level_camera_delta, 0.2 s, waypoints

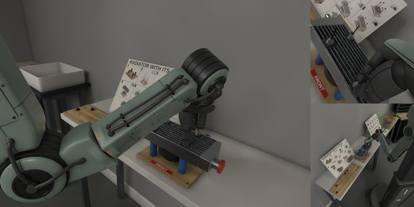R 105 316 489, 0 100 0, 22 0 97, 0, tips 19 43 149, 21 71 151, 8 53 80, -14 50 71. Base. Camera 445, 1 39 92, 100 -4 0

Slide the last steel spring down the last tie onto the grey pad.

R500500500500500500502t500498500i500501500m500500500r500500500 B500500500
